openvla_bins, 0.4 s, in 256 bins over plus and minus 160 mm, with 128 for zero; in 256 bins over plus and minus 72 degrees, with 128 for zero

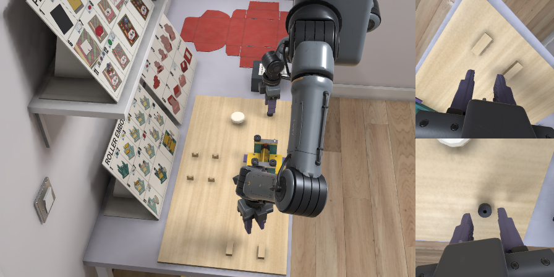R 242 -125 2152, 3 71 71, -13 -70 70, 40. L 141 265 1682, 3 71 70, -93 28 -25, 32. Base. Camera 1498, -3 -71 -71

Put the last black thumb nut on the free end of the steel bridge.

130 140 140 127 129 128 109 128 128 128 128 128 128 88 128 128 128
